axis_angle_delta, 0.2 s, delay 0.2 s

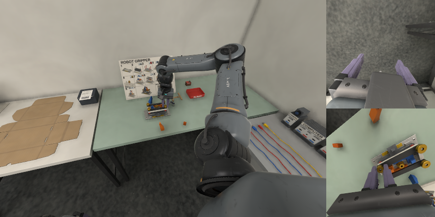R 217 -693 890, 0 0 -100, 100 1 0, 19. L 488 -49 775, 0 0 -100, 0 -100 0, 94. Base. Head -84 44. Camera 169 -82 1446, 8 -72 -69, -99 -10 0

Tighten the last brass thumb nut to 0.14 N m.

right position: 0.0 0.0 0.0; gripper: 3.4
